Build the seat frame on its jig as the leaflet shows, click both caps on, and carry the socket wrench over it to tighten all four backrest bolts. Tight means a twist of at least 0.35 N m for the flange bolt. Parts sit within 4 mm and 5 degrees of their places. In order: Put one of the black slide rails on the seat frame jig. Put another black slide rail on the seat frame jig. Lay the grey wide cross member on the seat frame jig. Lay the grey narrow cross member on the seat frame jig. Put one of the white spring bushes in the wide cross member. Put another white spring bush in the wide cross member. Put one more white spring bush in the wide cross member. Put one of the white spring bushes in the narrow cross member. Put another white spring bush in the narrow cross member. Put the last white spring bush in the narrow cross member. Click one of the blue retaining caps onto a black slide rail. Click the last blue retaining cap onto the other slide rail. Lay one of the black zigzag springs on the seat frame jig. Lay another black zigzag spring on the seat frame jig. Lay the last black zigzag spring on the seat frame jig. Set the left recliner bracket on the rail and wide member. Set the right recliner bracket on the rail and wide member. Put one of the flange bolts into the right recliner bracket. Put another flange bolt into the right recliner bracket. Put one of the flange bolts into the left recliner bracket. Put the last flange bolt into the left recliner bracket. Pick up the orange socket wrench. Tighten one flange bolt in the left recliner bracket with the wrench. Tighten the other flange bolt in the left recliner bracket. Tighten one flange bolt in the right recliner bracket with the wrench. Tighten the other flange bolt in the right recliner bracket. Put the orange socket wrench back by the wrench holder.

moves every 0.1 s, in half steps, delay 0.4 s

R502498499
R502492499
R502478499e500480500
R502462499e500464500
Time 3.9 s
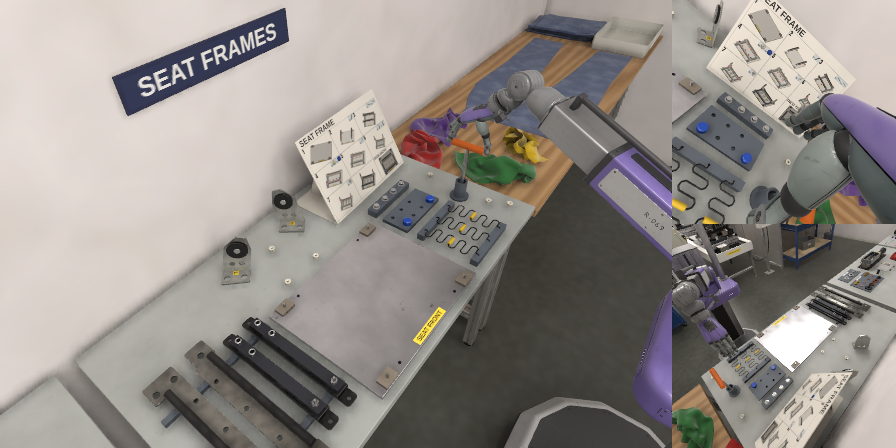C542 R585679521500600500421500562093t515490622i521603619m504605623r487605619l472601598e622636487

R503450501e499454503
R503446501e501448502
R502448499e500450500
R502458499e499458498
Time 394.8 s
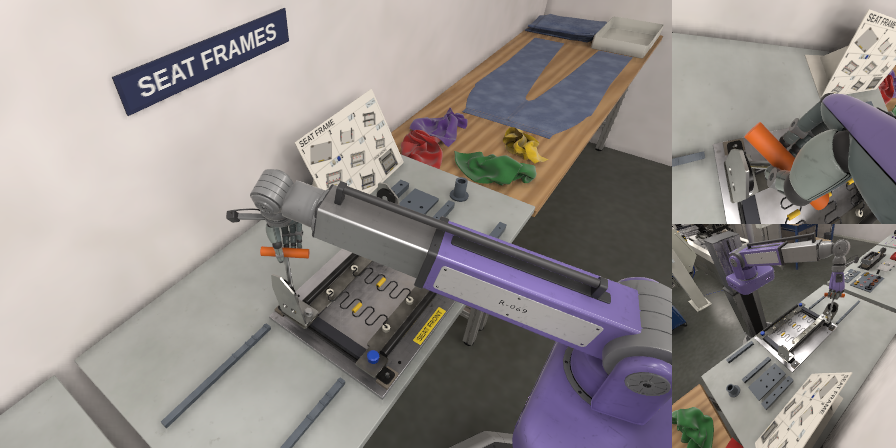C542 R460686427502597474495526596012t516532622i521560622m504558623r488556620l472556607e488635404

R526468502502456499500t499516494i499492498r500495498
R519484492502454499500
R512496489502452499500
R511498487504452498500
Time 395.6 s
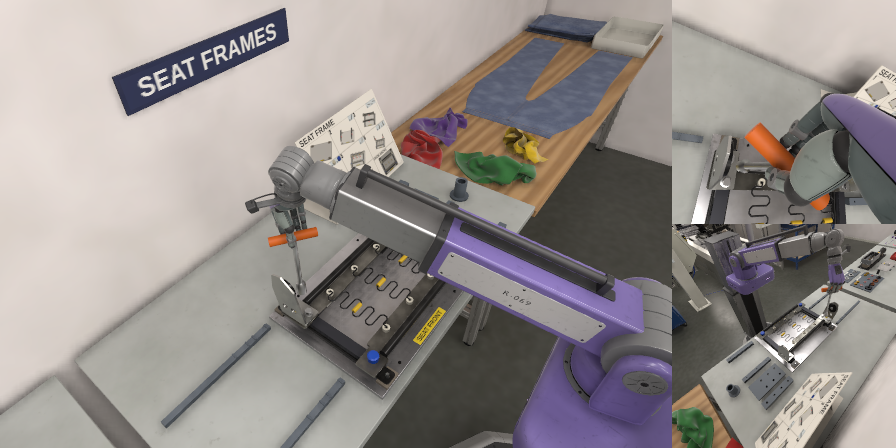C542 R466675427513597479456525586012t515532622i521560622m504557623r487555619l472556607e497626406

R505496497495454498500
R508498493495454498500
R512504484496454497500
R518510474497454499500
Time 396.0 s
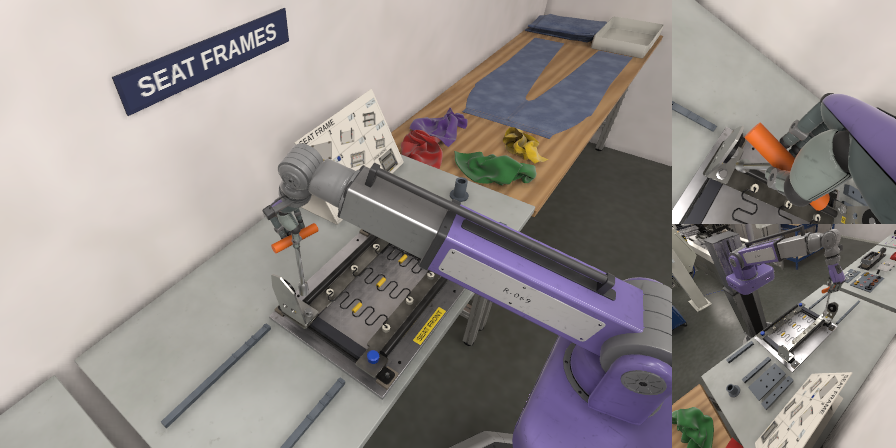C542 R467675426521597485430526566012t515531622i521560622m504557623r487555619l472556607e501626407

R523514467497454499500
R523516467497458499500
R513516474497466499500
R501510486497476499500
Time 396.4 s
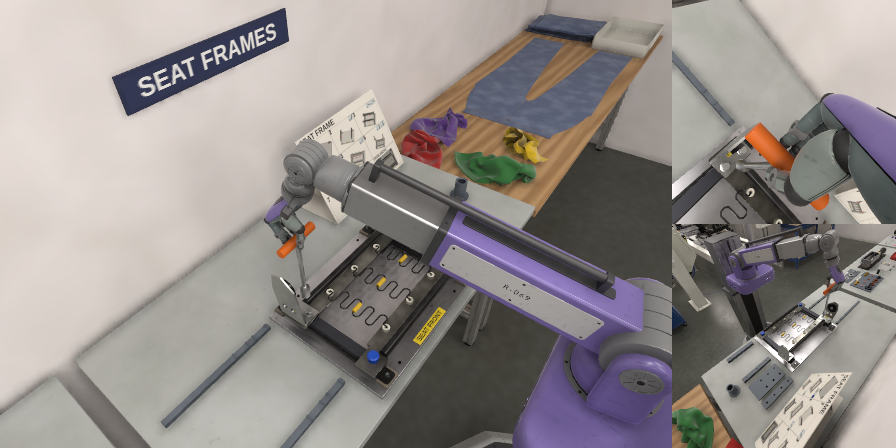C542 R469676424527596490413529539012t515531622i521560622m504557623r487555619l472556607e503626410

R497504495498486501500t498517494
R499498498
hold
hold
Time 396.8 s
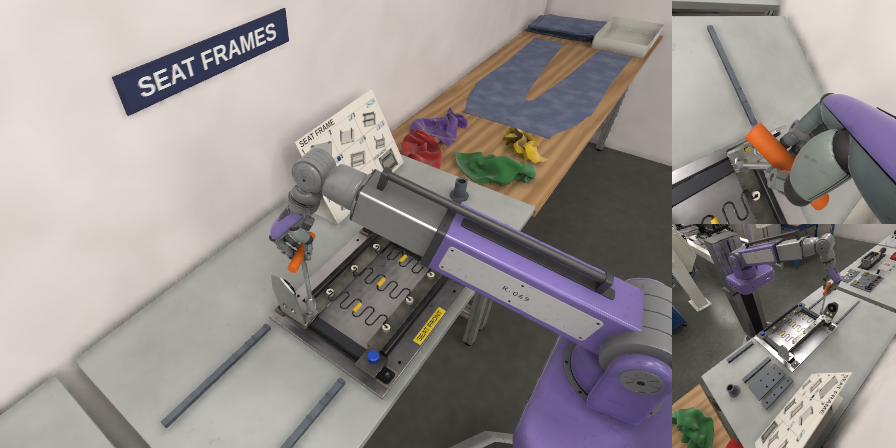C542 R472680418529596496405529513012t515531622i521560622m504557623r487555619l472556607e506629409

R503500501
R501502502501502502500
R500504504
R499504503503502501500
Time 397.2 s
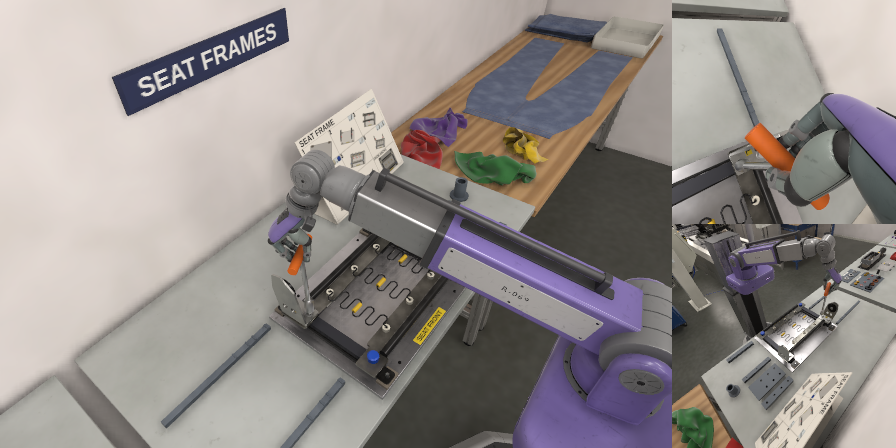C542 R471681417529596497405529510012t515531622i521559622m504557623r487555619l472556607e506630409

hold
hold
hold
R502498504500502500500
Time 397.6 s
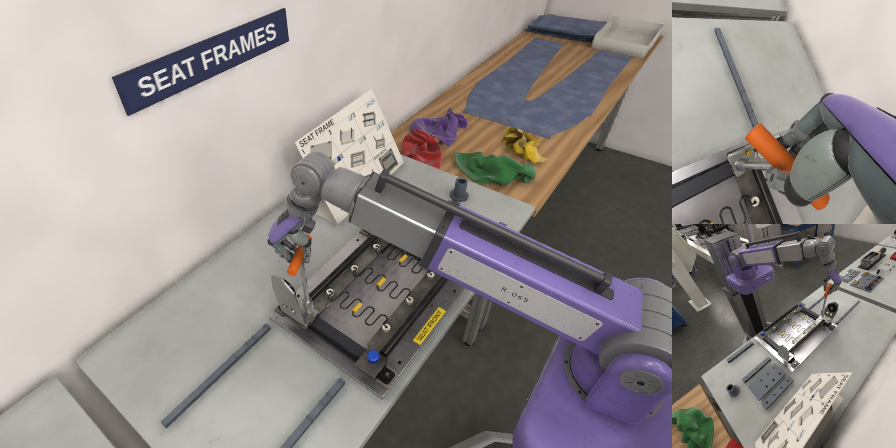C542 R471682418528596497405528511012t515531622i521559622m504557623r487555619l472556607e506631409

R501502506500504500500
R501504506
R502506504
R503506501
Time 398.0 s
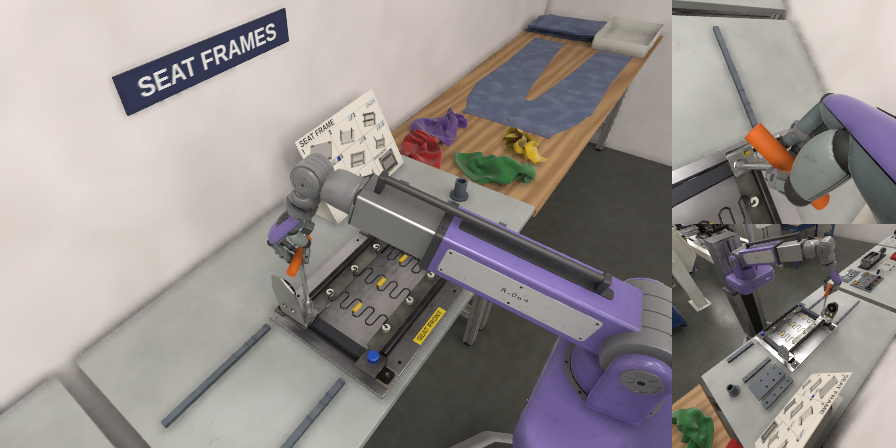C542 R471682418528596498405528511012t515531622i521559622m504557623r487555619l472556607e505632409

R502506499
R503506501
R503508501
R503496501
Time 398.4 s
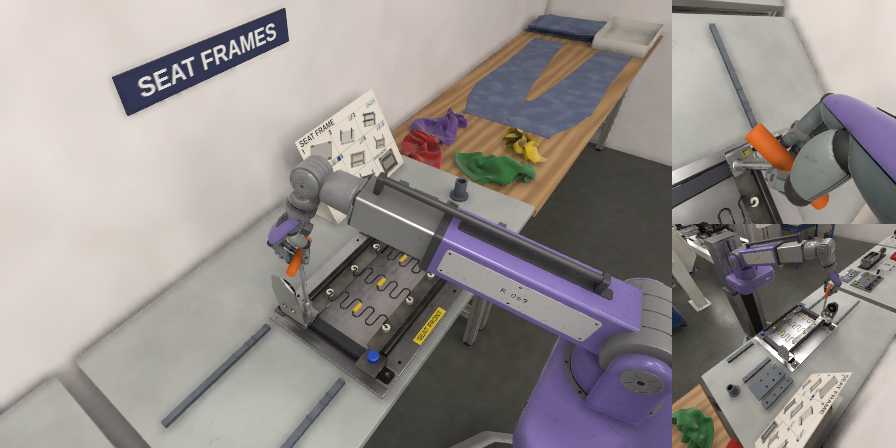C542 R470684419528596497405529513012t515531622i521559622m504557623r487555620l472556607e505633409

hold
R503494501i500495499r501496498
hold
hold
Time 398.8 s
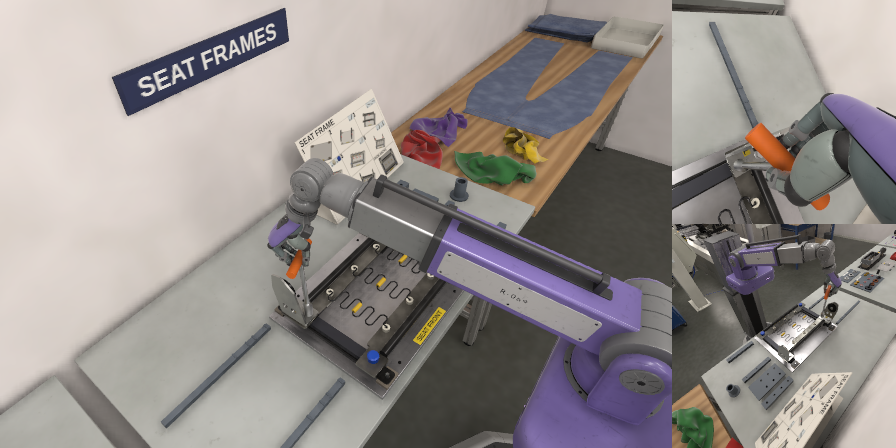C542 R470686419528596497405528513011t514531622i521558622m504556623r487554619l472556607e505634409

hold
Rt499516495r501497499
R504500500t499507498i500498499m500498499r500499499
Rt500499500i500501500m500501500r499500500
Rr500501500l500501500
Ri500501500m500501500r500501500
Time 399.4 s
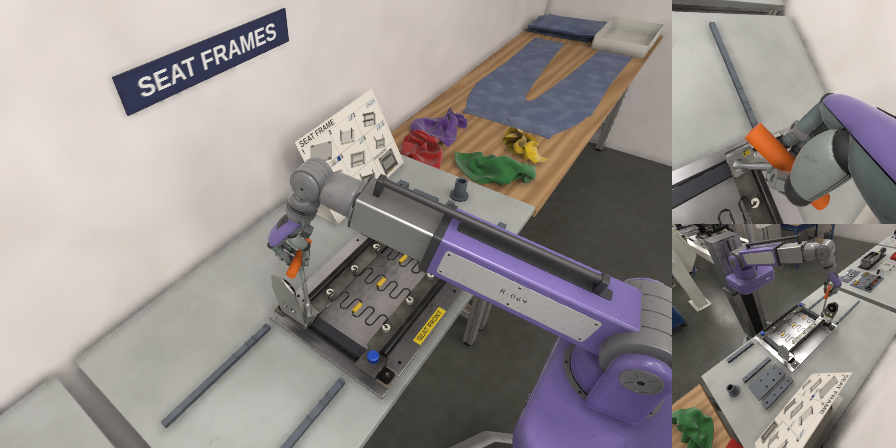C542 R470685419528596497405528513011t514531622i521558622m504557623r488555619l472556607e505634409

Rt500500499i500501500m500501500l500502500
Rt500499500i500502501m500502500r500502500l500503500
R502496499499504498500t500495500i500507501m500507500r500507500l500507500
R502494495497514490500t500492500i500510501m500511500r500513500l498513501
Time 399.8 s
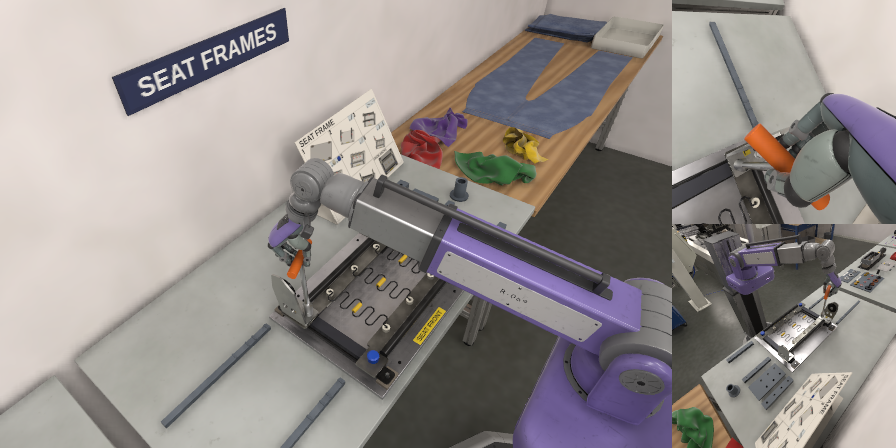C542 R470686419528596497405528513014t515529622i521559622m504558623r487556619l473556607e505634409

R503490489494526481500i500511500m500512500r500513500l499514500
R503488485492532477500i500507500r500510500l500509500
R502488487492538477500t501500500l501506499
R498492496493566483500l501503500
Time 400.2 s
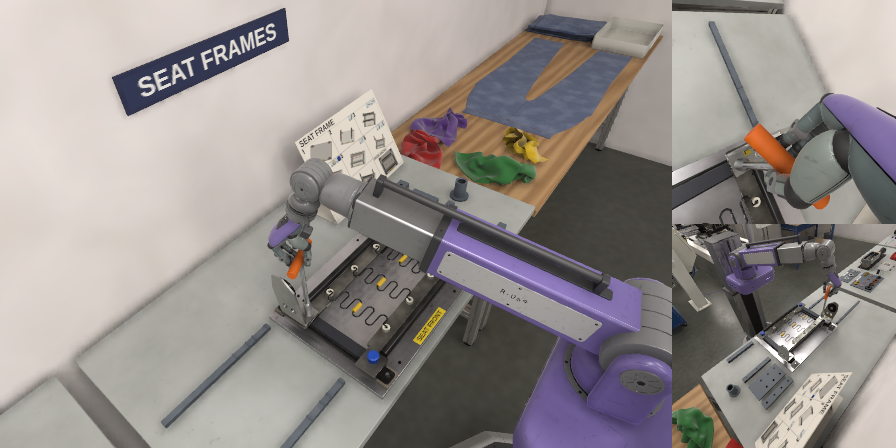C542 R470685418529596496406530515021t515527622i521564623m504562623r487560619l473561607e505634409

R493496508496596493500r500501500
R493498517500612500500t500501500
R495498521500618500500
R498498522500618500500
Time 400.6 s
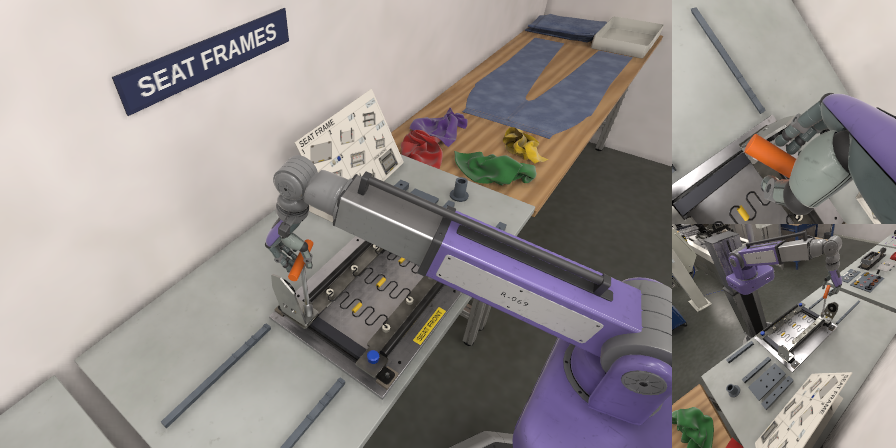C542 R471683415541590482418545535036t515521622i521572623m504572623r487572619l472573608e498631408

R503498521500618500500
R509498520501618502500
R512498518500618500500
R515498515500618500500
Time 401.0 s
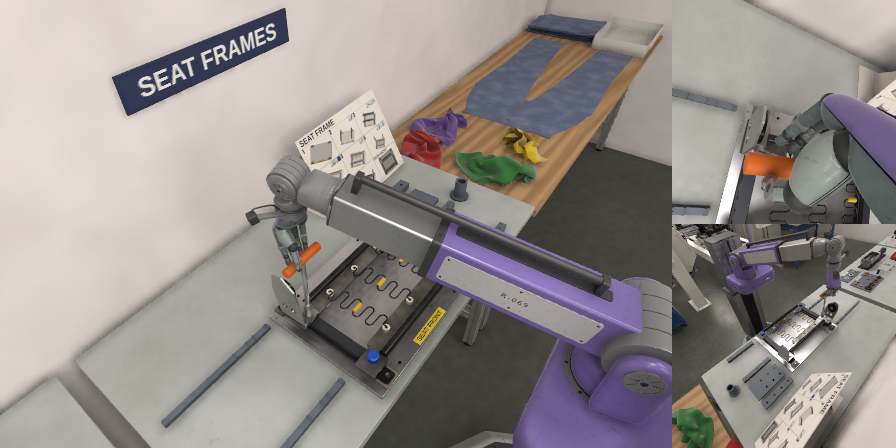C542 R468683418517589457467547582035t515522622i521573623m504572623r487573619l473575608e495631408

R517498514502618499500
R519498510502618499500l499499500
R522498506499616498500
R524498503497618499500
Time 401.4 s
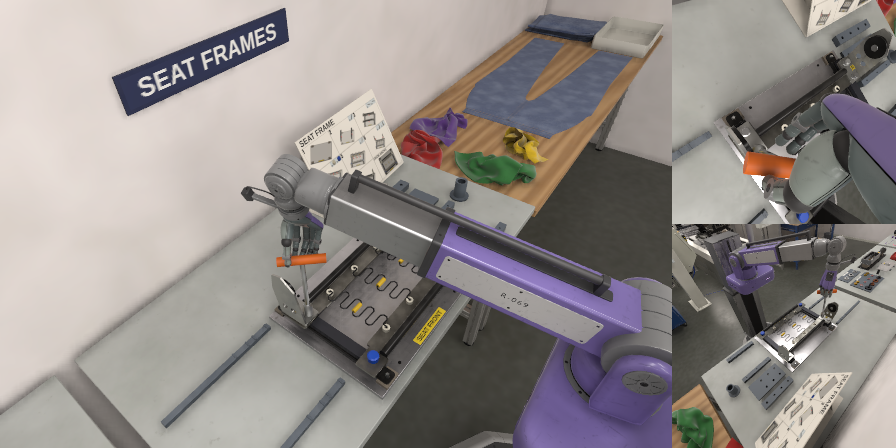C542 R468683421479588458539547579035t515522622i521573623m504572623r487573619l473575608e494631408

R522494499500608500500
R513478499t500502499
R503462501500502500500t500501500
R493454504497452499500
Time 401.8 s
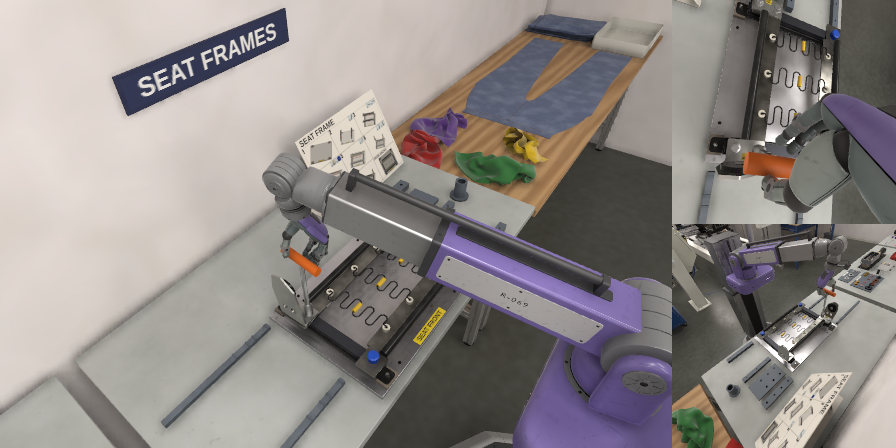C542 R471683424456589487585546525035t515522622i521573623m504572623r487573619l472575608e493631409

R488456502500420500500l501500500
R484470500500396500500
R482484496500382500500
R482494492500376500500
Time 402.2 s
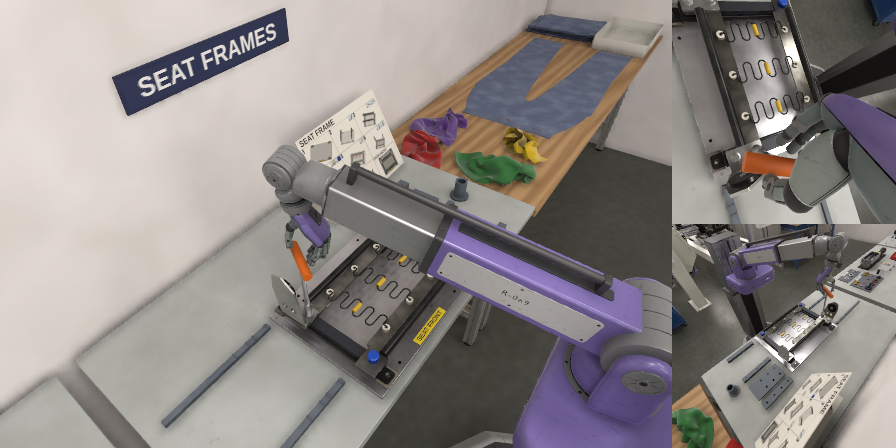C542 R472680425454589503589546495034t515523622i521573623m504572623r487573619l472574608e493628410

R484498488501376502500
R489498483501376502500
R494498481501376502500
R498498480499378503500
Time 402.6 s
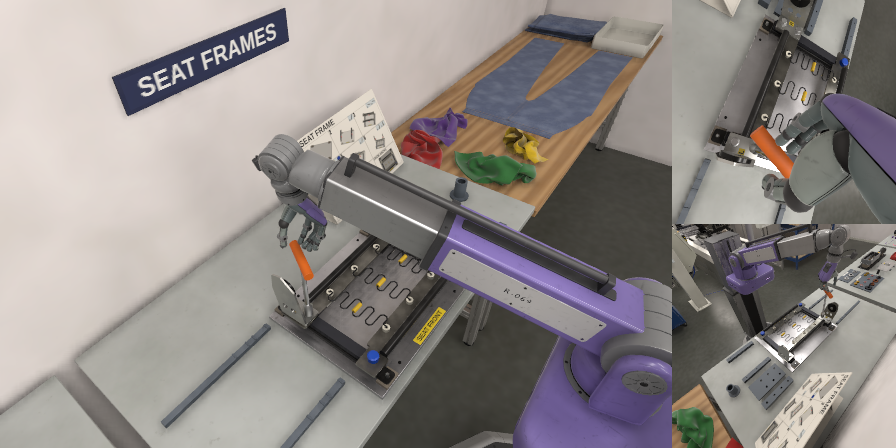C542 R469673423466589469567546559034t515523622i521573623m504572623r487573619l473574608e492623410

R502498478498376501500
R507498480500376500500
R512498480501378502500
R515498482499378503500
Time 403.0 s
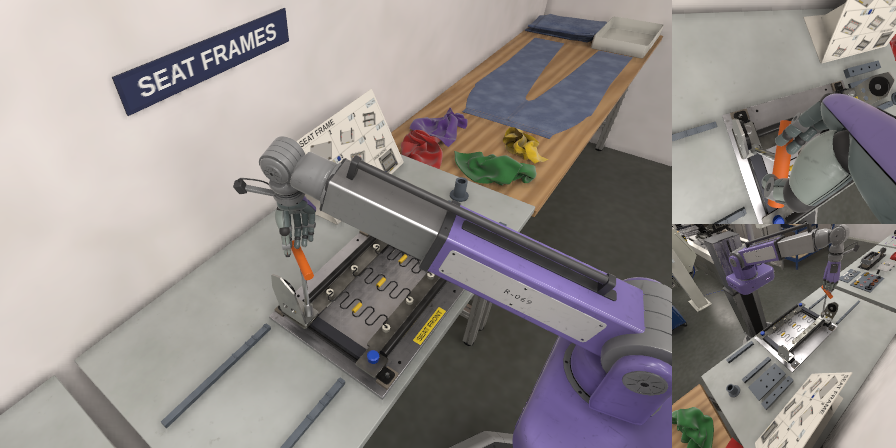C542 R467673419502589454498546589034t515523622i521573623m504572623r487573619l473574608e493622408

R519498485498382501500
R520504491498390501500
R519514494498404501500
R514540497500432500500
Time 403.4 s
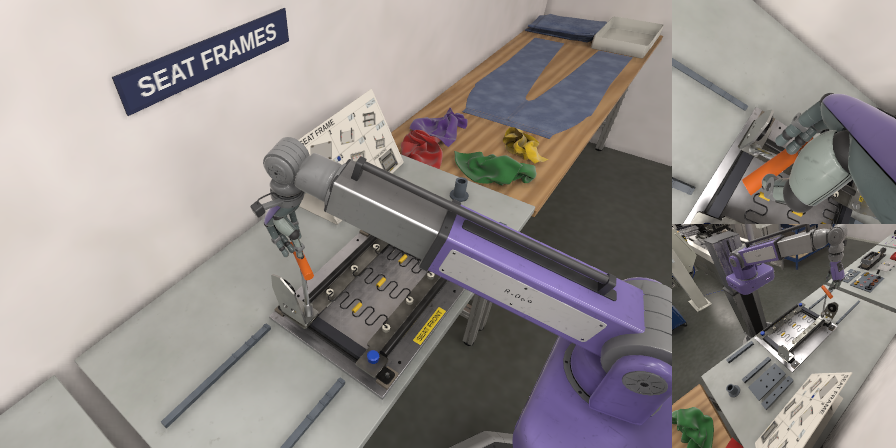C542 R469673416533589468437546563034t515523622i521573623m504572623r487573619l473574608e495623407

R509558500500462500500
R505548502500482500500
hold
hold
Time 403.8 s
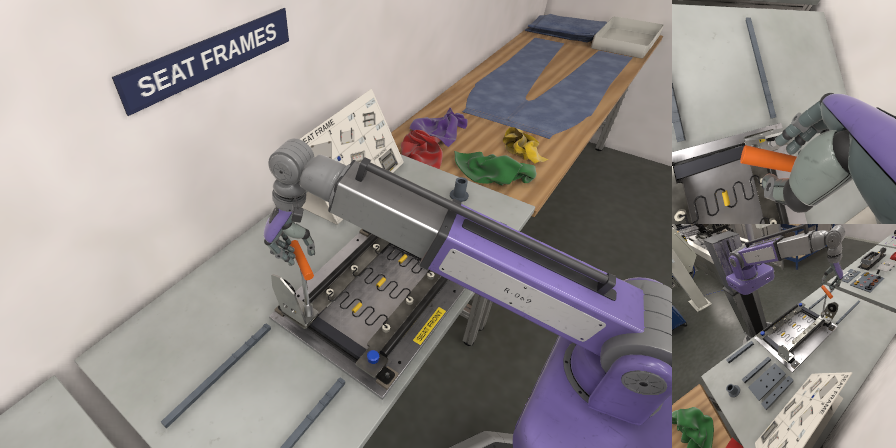C542 R473675415546589500411546500034t515523622i521573623m504572623r487573619l473574608e497624408

hold
R496498502500550500500
R489498504500596500500
R484498509498622501500
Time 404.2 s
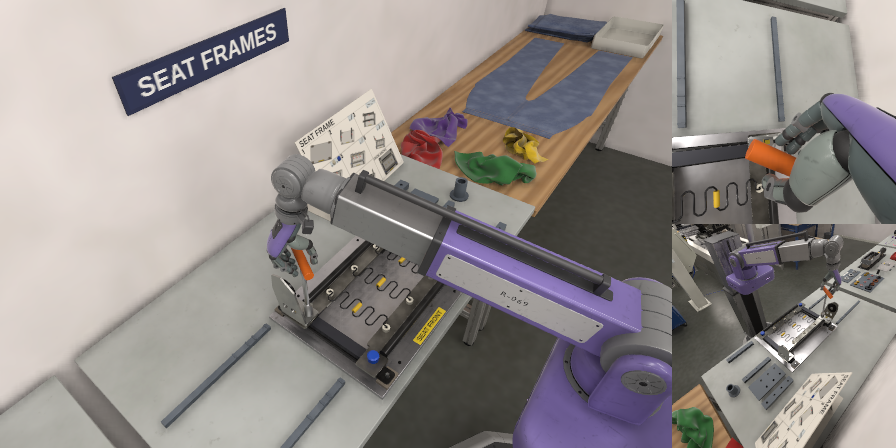C542 R474683415545589509413546484034t515523622i521573623m504572623r487573619l473574608e497631408

R486498512498622501500
R489498517500624500500l499500500
R493498520502622499500
R498498522502622499500
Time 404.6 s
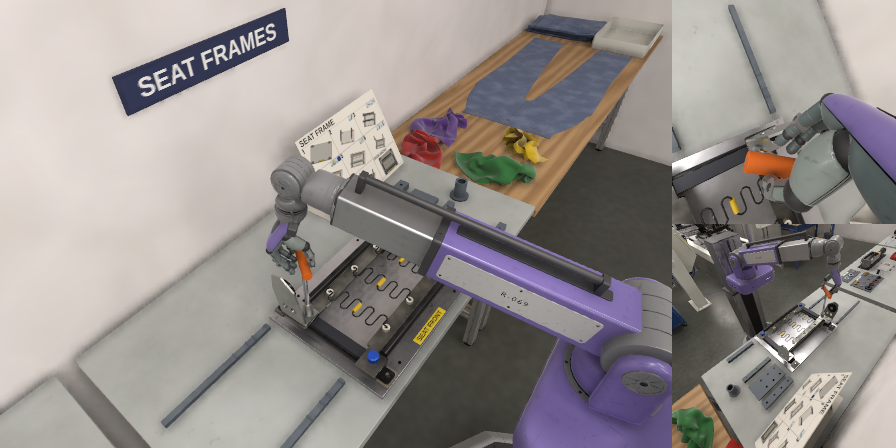C542 R472683415545589489414546521035t515522622i521573623m504572623r487573619l473575608e497631408

R503498521501622502500
R507498521501624502500
R512498521500622500500l500499500
R515498519499622498500
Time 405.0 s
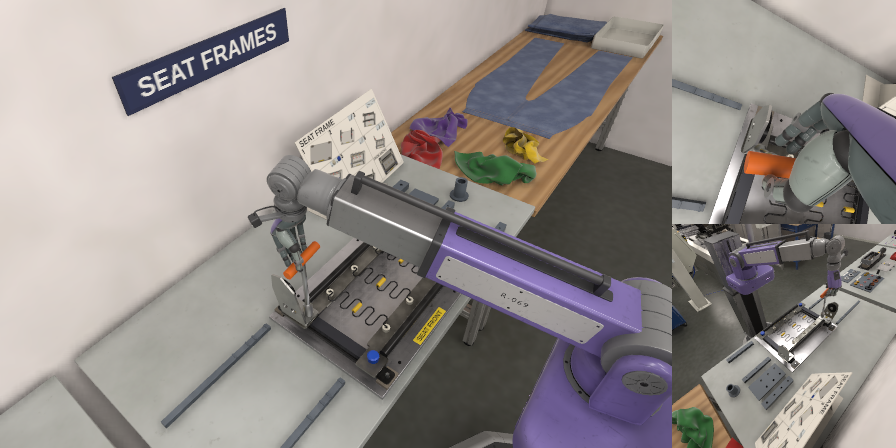C542 R468683417521588458460547579035t515522622i521573623m504572623r487573619l472575607e495631408

R518498515499624498500
R522498511502622499500l500499500
R522498506502624499500
R523498501500622500500t500500499l500499500
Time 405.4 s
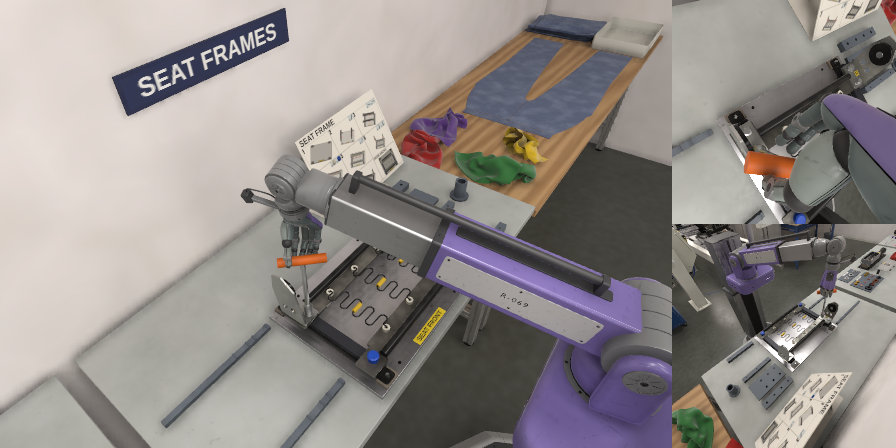C542 R468683421481588457534547582035t515522622i521573623m504572623r487573619l473575607e494631408

R522494499499612498500l500499500
R514478501l500498500
R504462503500504500500
R495454503498452501500l499500500
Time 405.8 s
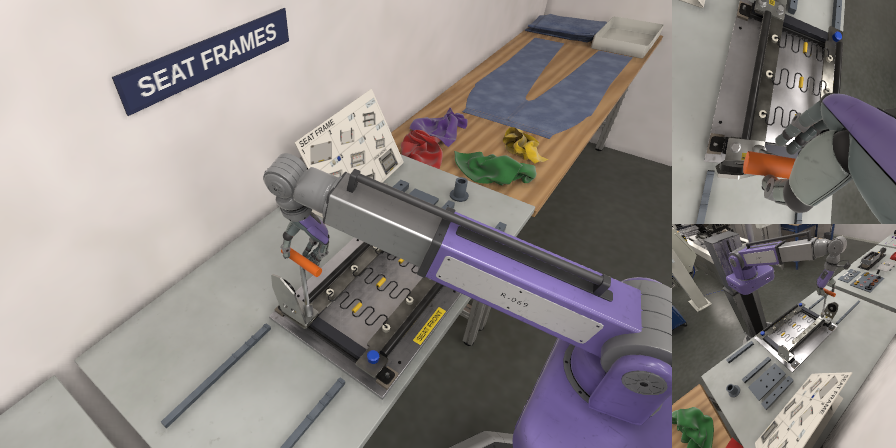C542 R471683424456589487584546527035t515522622i521573623m504572623r487573619l473574607e493631409

R488456502500420500500t500500501l500502500
R482468501500396500500
R481486494500384500500
R484494491500376500500
